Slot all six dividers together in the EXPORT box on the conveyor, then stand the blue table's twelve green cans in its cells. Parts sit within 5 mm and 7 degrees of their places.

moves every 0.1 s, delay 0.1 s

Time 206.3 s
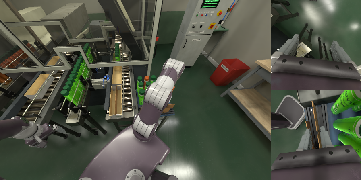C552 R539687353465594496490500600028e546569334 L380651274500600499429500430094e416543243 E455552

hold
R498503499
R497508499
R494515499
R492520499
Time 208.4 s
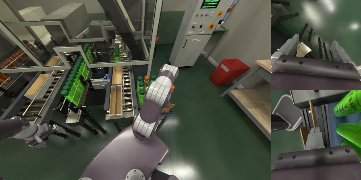C552 R534701354466594497491500600001e545580340 L380651274500600499429500430094e416543243 E455552

R499460499
R499451498
R499447498
R499445499
R497447499
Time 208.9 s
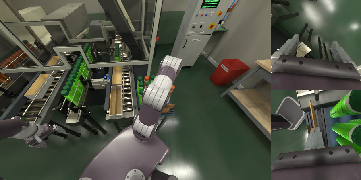C552 R535680354467594498491499600001e540562332 L380651274500600499429500430094e416543243 E455552

R490453500
R479461502
R465475504
R454487506
R448495507
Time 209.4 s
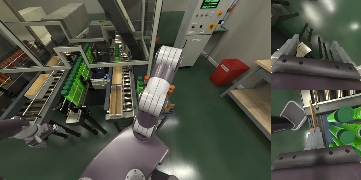C552 R526658355467594497491500600001e530547322 L380651274500600499429500430094e416543244 E455552

R446498508
R447499511
R448499514
R451499520
R453499526
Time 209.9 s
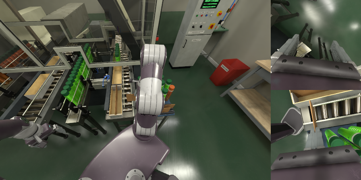C552 R499657361467594496491501600001e516546324 L381651274500600499429500430094e416543243 E455552

R456499531
R459499536
R461499538
R463499540
R463499541
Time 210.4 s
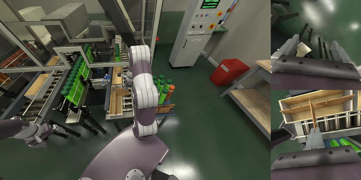C552 R477657378467594496490501600001e504552334 L381651274500600499429500430094e416543243 E455552

R464500540
R466500537
R469499533
R477499524
R486500515
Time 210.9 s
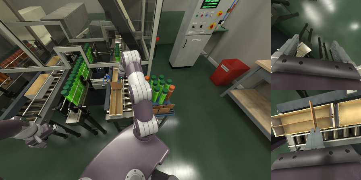C552 R459657398467594496491501600001e495564345 L381651274500600499429500430094e417543243 E455552

R494499507
R498499501
hold
hold
R500505499
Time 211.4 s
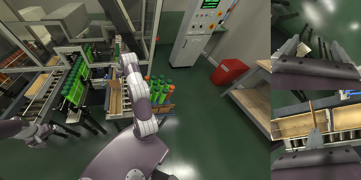C552 R456657402466594497491500600001e493568347 L381651274500600499429500430094e417543243 E455552

R501511499
R501514499
R501514498501500500500
R500514498
R500514498
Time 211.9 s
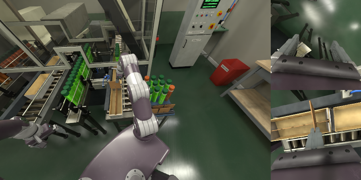C552 R456663402466594497491500600001e493571348 L381651274500600499429500430094e417543243 E455552

R500516499
R501519499
R501523499
R501525499
R500528499
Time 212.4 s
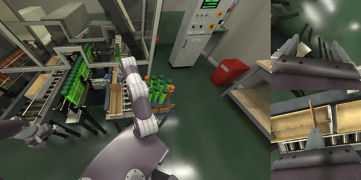C552 R456673402466594497491500600001e492577351 L381651274500600499429500430094e417543243 E455552

R500528499
R500525499
R501521498
R501515498
R501510499
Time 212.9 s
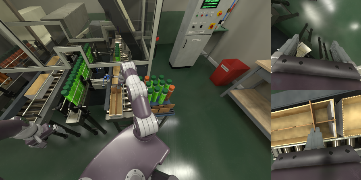C552 R456687402466594497491500600001e491586354 L381651274500600499429500430094e417543243 E455552

R500504499
hold
R500503499
hold
R500500500
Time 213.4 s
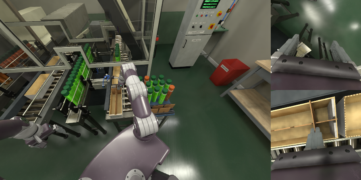C552 R456689403466594498491499600001e491588356 L381651274500600499429500430094e416543244 E455552

hold
hold
hold
R500499499
R500499499500500500500
hold
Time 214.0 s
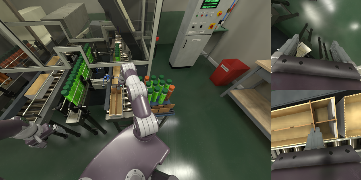C552 R456689403466594497491500600001e491588355 L381651274500600499429500430094e417543243 E455552

hold
R501499499500500500526
hold
hold
hold
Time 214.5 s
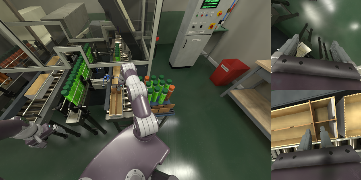C552 R456689402466594497491500600027e491588355 L381651274500600499429500430094e417543243 E455552

hold
R500496498501500500500
R500491498
R501481497
R503469495
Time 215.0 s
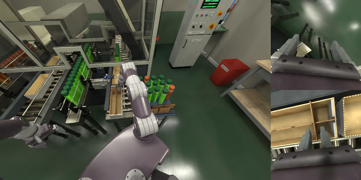C552 R456687402466594497491499600027e491587355 L381651274500600499429500430094e417543243 E455552

R512468488
R522478478500500499500
R532489469
R539496463
R542500460499500498500
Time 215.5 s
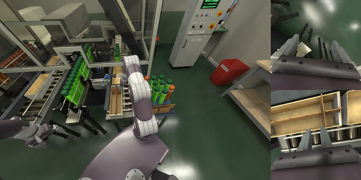C552 R466676393466594498491498600027e496572349 L381651274500600499429500430094e417543243 E455552

R542501459
R542501458499499498500
R542501458
R542501458499500498500
R542501458
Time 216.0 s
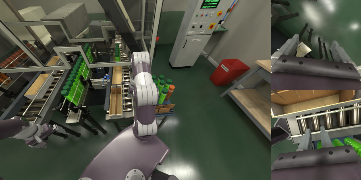C552 R487677372468595498490499600027e507562340 L381651274500600499429500430094e416543243 E455552

R543501459499500498500
R544502461
R547503467499500498500
R551505473499500498500
R553507480
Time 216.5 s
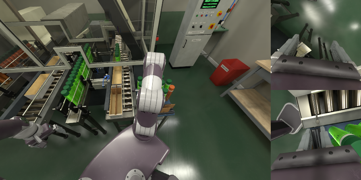C552 R511678354470595498491499600027e521558332 L380651274500600499429500430094e416543244 E455552

R555509487500500498500
R556511491500499497500
R556513492
R553513492499500498500
R550513492
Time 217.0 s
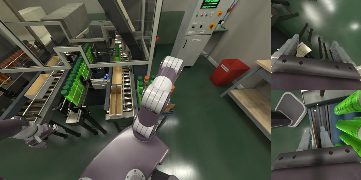C552 R539683348472596498490499600027e540562329 L380651274500600499429500430094e416543243 E455552

R540511493500500497500
R527507495
R515504497
hold
hold
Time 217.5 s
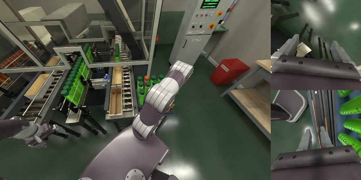C552 R554688346474596498490499600027e552567328 L380651274500600499429500430094e416543243 E455552

hold
R499503499
R498507499
R495515499
R494520499
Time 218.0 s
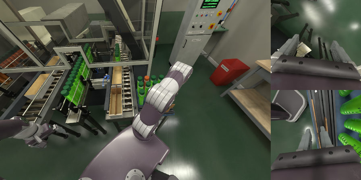C552 R554690346474597498490500600027e552569329 L380651274500600499429500430094e416543244 E455552

R494523499
R494522498
R495518498
R496511498500500500500
R498504499
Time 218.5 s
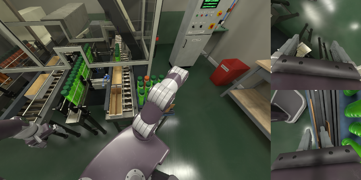C552 R551701345474597498490500600027e554578332 L380651274500600499429500430094e416543243 E455552

hold
hold
R500499499500500500472
hold
hold
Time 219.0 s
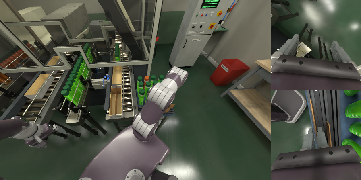C552 R551702346474597497490500600001e554579333 L380651274500600499429500430094e416543243 E455552

hold
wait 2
R500493499
R500485499
R499473500
R499462500
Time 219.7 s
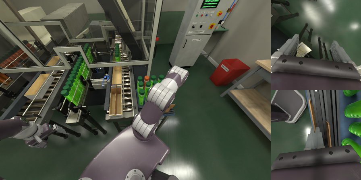C552 R551699345474597497490500600001e553577332 L380651274500600499429500430094e416543243 E455552

R499452499
R500448499
R500446499
R498447499
R492451501
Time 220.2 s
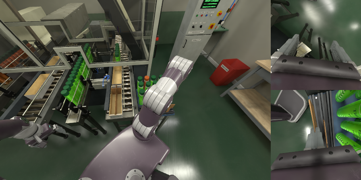C552 R551676346475597498490500600001e546558324 L380651274500600499429500430094e416543244 E455552

R484458503
R471471506500500501500
R459483509
R451492511
R449497512
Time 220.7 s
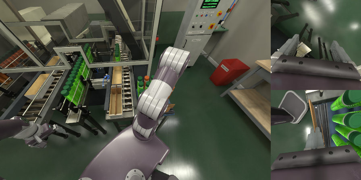C552 R539657349475597498491500600001e533545316 L380651274500600499429500430094e416543244 E455552

R448499512
R448500512
R448499512
R448499513
R449499515
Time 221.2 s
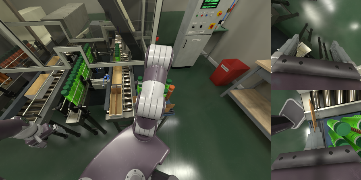C552 R513657356475597498490500600001e520544319 L380651274500600499429500430094e416543243 E455552

R450500518
R451499522
R452499524
R454499527
R456499530
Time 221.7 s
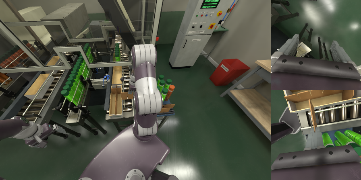C552 R487657366475597497490500600001e507547325 L381651274500600499429500430094e416543243 E455552

R457499531
R457499531
R460500529
R465500526
R474499519
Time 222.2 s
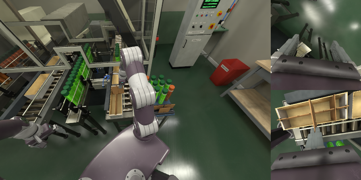C552 R465657382475597497490500600001e496555335 L381651274500600499429500430094e417543243 E455552

R484499512
R493499505
hold
hold
hold
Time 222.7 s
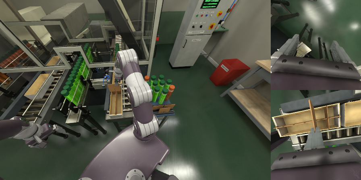C552 R457657388474597498491500600001e492558338 L381651274500600499429500430094e417543243 E455552

R499505500
R499510500
R500514500
R501514499500500500500
R501513498
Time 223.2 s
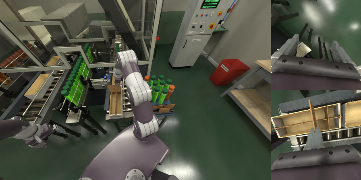C552 R457661389474597498491500600001e491561340 L381651274500600499429500430094e417543243 E455552

R501512498
R500514499
R500515499
R500517499
R501519499
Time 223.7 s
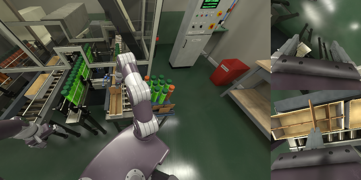C552 R457668388474597498490500600001e490565343 L381651274500600499429500430094e417543243 E455552

R501522499
R501525499
R501526499
R501525498
R501522498
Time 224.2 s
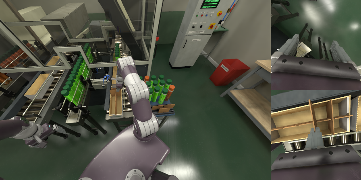C552 R457681389474596497490500600001e489574347 L381651274500600499429500430094e417543243 E455552

R500517499
R500512499
R500508499
hold
hold
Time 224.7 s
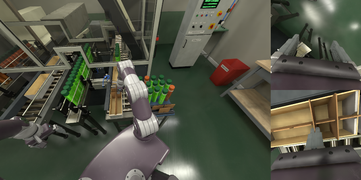C552 R457690389474596498490500600001e488580349 L381651274500600499429500430094e417543243 E455552

hold
R500499500
hold
hold
hold
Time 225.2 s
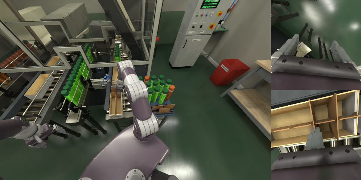C552 R457690389474596498490500600001e488580349 L381651274500600499429500430094e417543243 E455552

R501500498500500500526
hold
R500499499
hold
hold
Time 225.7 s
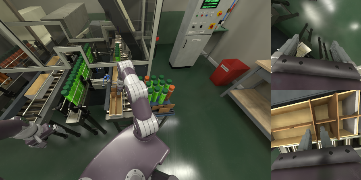C552 R457690389474596497490500600027e488580349 L381651274500600499429500430094e417543243 E455552

R501494499
R501488498
R503477497
R505468495
R515470488500500499500
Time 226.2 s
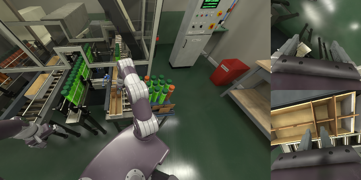C552 R458683388474596498490500600027e489576348 L381651274500600499429500430094e417543243 E455552

R527480480500500498500
R538491473500500498500
R545497469500500497500
R548500466499500497500
R548501465499500497500
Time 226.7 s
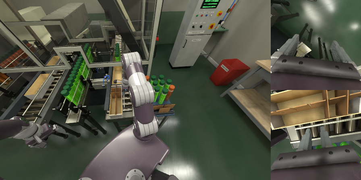C552 R474676377477597499491499600027e497563341 L381651274500600499429500430094e417543243 E455552

R548501465499500497500
R549501465500500497500
R549501466500500496500
R550502468
R552503474499500497500
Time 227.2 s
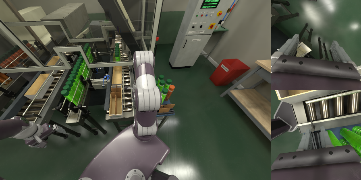C552 R499677360481598499491499600027e510557333 L381651274500600499429500430094e416543243 E455552

R554504481499500496500
R556505490
R557507496500500496500
R558508500500500496500
R558509503500500496500
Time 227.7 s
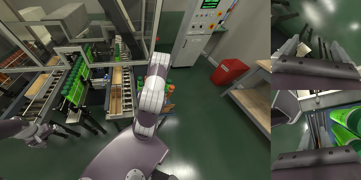C552 R527680354485599499491500600027e527557331 L380651274500600499429500430094e416543243 E455552

R557511503
R557512503500500496500
R554512503
R550511503500500496500
R539509502
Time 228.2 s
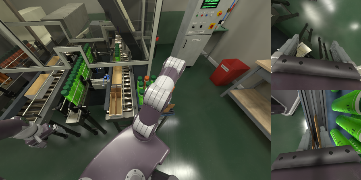C552 R556685355489599499491500600027e544565332 L380651274500600499429500430094e416543243 E455552

R525505500
R513502500
hold
hold
hold
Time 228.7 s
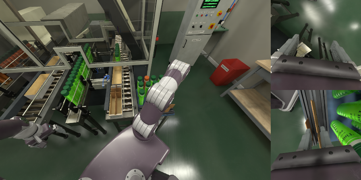C552 R566688356491600499491501600027e551569332 L380651274500600499429500430094e416543243 E455552

R500503499
R499508499
R498516500
R498522500
R498524500501500499500
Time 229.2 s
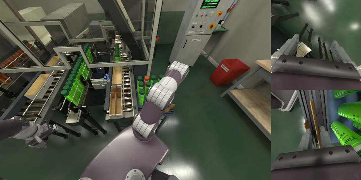C552 R565693356491600498491501600027e552572333 L380651274500600499429500430094e416543243 E455552

R498523500
R498518500
R499511499
R500504499
hold
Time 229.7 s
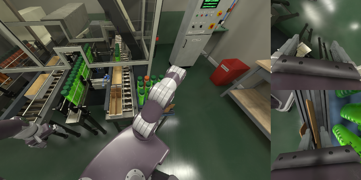C552 R565703357492600499491500600027e553580337 L380651274500600499429500430094e416543243 E455552

hold
R500499499500500500472
hold
hold
hold
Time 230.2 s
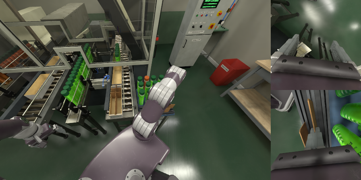C552 R565703357492600499491500600001e554581337 L380651274500600499429500430094e416543243 E455552

hold
hold
R499493499
R499485499
R500471499
R500459499
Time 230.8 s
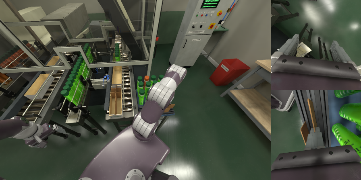C552 R564699357492600499491500600001e553578336 L380651274500600499429500430094e416543243 E455552

R500450499
R499447498
R499445499
R498445499
R491450500
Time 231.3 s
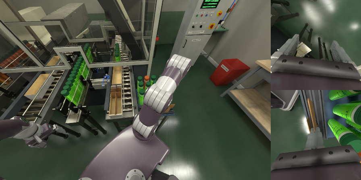C552 R564672357493600500491499600001e546559327 L380651274500600499429500430094e416543243 E455552

R481458500
R467473501
R455485501
R447494501
R444498501
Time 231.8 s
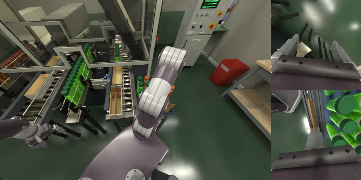C552 R549657358493600499491500600001e534547320 L380651274500600499429500430094e416543244 E455552

R444500501
R445499501
R445499501
R445499501
R444500502
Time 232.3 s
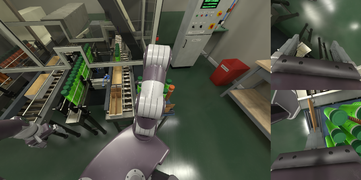C552 R521657359493600499491500600001e520544319 L380651274500600499429500430094e416543243 E455552

R444500503
R445500505500500501500
R446500508
R446499511
R446499513
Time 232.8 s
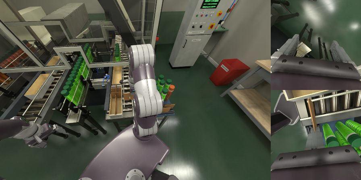C552 R492657363493600499491500600001e506545321 L381651274500600499429500430094e416543243 E455552

R447500515
R448500517
R451500517
R456499516
R468499511
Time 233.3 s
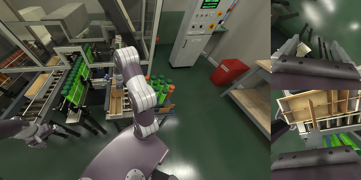C552 R466657371493600499491500600001e493550327 L381651274500600499429500430094e417543243 E455552

R480500506
R491499503
hold
R500499500
hold
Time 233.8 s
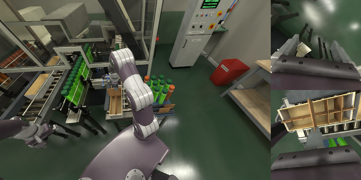C552 R458657374492600500491500600001e488553329 L381651274500600499429500430094e417543243 E455552

R500500499
R500505499
R500510500
R500513501
R501514500
R501513499
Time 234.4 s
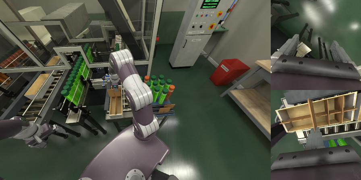C552 R458661375492600499491500600001e487556331 L381651274500600499429500430094e417543243 E455552

R501513499
R501514499
R501515499
R501517499
R501518499
